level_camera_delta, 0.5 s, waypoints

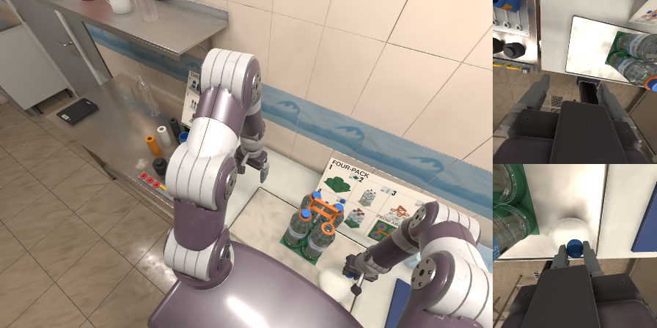R 395 935 168, 0 100 1, 91 0 -42, 31. L 17 684 462, 1 100 1, 83 0 -56, 94. Base. Camera 1061, 0 81 59, 100 0 0

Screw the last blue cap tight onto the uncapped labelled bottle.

R500407501499413501469 L500500500500500500501 B500500500
